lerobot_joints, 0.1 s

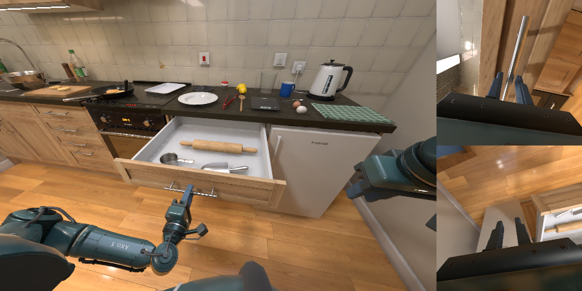R joints 81 67 -57 136 -94 101 66, 369 -249 214, 35 0 -94, 1 100 0, 25. L joints 38 50 -98 121 -59 -86 19, 429 186 36, 100 3 2, 2 0 -100, 27. Torso joints 300. Base. Head 12 35. Camera 115 18 485, 80 16 -58, 20 -98 0
{"right_j1.pos": 80.9, "right_j2.pos": 67.3, "right_j3.pos": -57.0, "right_j4.pos": 136.2, "right_j5.pos": -93.8, "right_j6.pos": 101.5, "right_j7.pos": 65.6, "right_grip.pos": 23, "left_j1.pos": 38.0, "left_j2.pos": 50.3, "left_j3.pos": -98.0, "left_j4.pos": 121.0, "left_j5.pos": -58.9, "left_j6.pos": -85.9, "left_j7.pos": 19.3, "left_grip.pos": 24, "t1.pos": 300.4, "forward.pos": 0.0, "left.pos": 0.0, "turn_left.pos": 0.0, "pan.pos": 11.5, "tilt.pos": 35.5}

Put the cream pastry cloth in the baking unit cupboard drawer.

{"right_j1.pos": 80.9, "right_j2.pos": 67.3, "right_j3.pos": -57.0, "right_j4.pos": 136.2, "right_j5.pos": -93.8, "right_j6.pos": 101.5, "right_j7.pos": 65.6, "right_grip.pos": 23, "left_j1.pos": 38.0, "left_j2.pos": 50.3, "left_j3.pos": -98.0, "left_j4.pos": 121.0, "left_j5.pos": -58.9, "left_j6.pos": -85.9, "left_j7.pos": 19.3, "left_grip.pos": 24, "t1.pos": 300.4, "forward.pos": -0.1, "left.pos": 0.0, "turn_left.pos": 0.0, "pan.pos": 11.4, "tilt.pos": 35.5}
